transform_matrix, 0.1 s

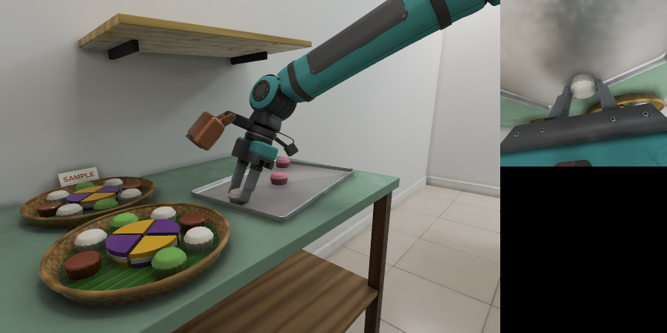R 637 308 25, 6 43 -90, -99 13 0, 45. Camera 144 637 241, 78 -57 -25, -60 -80 -4
matrix: -0.121 -0.991 0.056 0.637 -0.892 0.134 0.431 0.308 -0.435 0.002 -0.901 0.025; gripper: 0.045

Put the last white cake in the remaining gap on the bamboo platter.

matrix: -0.121 -0.991 0.056 0.637 -0.892 0.134 0.432 0.308 -0.436 0.002 -0.900 0.024; gripper: 0.042
